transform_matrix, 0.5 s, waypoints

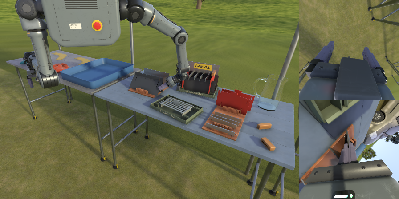R 286 -471 954, 16 82 -55, -53 54 66, 3. L 321 418 1043, 0 0 -100, 0 -100 0, 94. Base. Camera -1035 -107 1592, 86 -18 -48, -20 -98 0
right matrix: -0.835 -0.528 0.156 0.286 -0.186 0.537 0.823 -0.471 -0.518 0.658 -0.546 0.954; gripper: 0.003
left matrix: 1.000 0.000 0.000 0.321 0.000 -1.000 0.000 0.418 0.000 0.000 -1.000 1.043; gripper: 0.094
base: 0.000 0.000 0.000

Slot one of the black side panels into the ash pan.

right matrix: -0.809 -0.558 0.185 0.284 -0.214 0.573 0.791 -0.469 -0.547 0.600 -0.583 0.958; gripper: 0.000
left matrix: 1.000 0.000 0.000 0.322 0.000 -1.000 0.000 0.419 0.000 0.000 -1.000 1.042
